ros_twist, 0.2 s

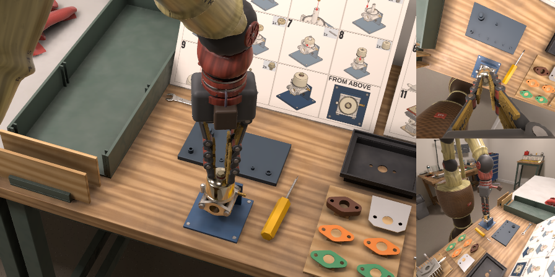R 547 -174 124, 0 -1 -100, 31 -95 0, 16. Base. Camera -183 -324 947, 68 16 -71, 25 -97 2

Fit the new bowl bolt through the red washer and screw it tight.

twist: {linear: {x: -0.005, y: 0.000, z: 0.002}, angular: {x: 0.00, y: 0.00, z: 1.58}}
gripper: {position: 0.016}
cmd_vel: {linear: {x: 0.000, y: 0.000}, angular: {z: 0.00}}
